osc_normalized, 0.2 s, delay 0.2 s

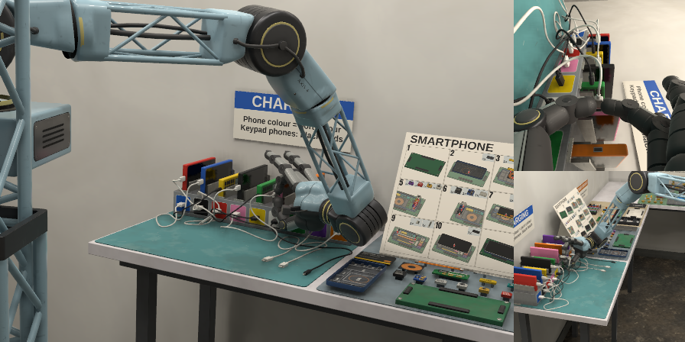R 738 -414 101, 70 71 -1, 7 -5 100, 4, tips 0 -16 159, 30 94 177, 0 12 161, -30 94 177. Camera -939 -542 495, 97 10 -20, 12 -99 5

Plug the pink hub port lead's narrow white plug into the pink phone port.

[0.006, -0.009, 0.006, 0.000, 0.000, 0.000, 1.00, 0.000, 0.000, 0.000, 0.000, 0.000, 0.000, 0.000, 0.000, 0.000, 0.000, 0.000, 0.000]
